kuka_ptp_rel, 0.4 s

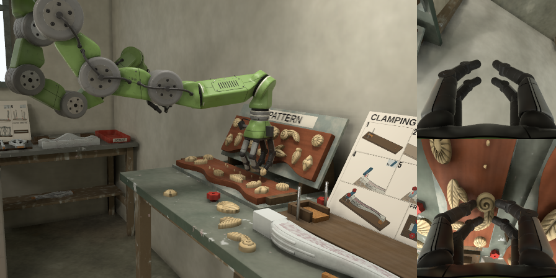R joints 8 33 36 29 41 -121 23, 645 -281 70, 0 0 -100, 99 17 0, 29, tips 18 -23 146, 18 22 146, -18 17 146, -18 -15 146. L joints 11 -15 62 83 37 -114 -40, 586 299 205, 59 12 -80, -37 92 -13, 19, tips 19 17 147, 18 -18 147, -18 -18 147, -18 17 147. Torso joints 749. Base. Camera -111 -1268 371, 50 85 -17, 87 -50 2

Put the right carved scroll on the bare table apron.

R: PTP_REL {A1 -0.21, A2 -0.37, A3 0.05, A4 0.22, A5 -0.06, A6 0.07, A7 -0.33}
R: GRIP(14.6)
L: GRIP(19.6)
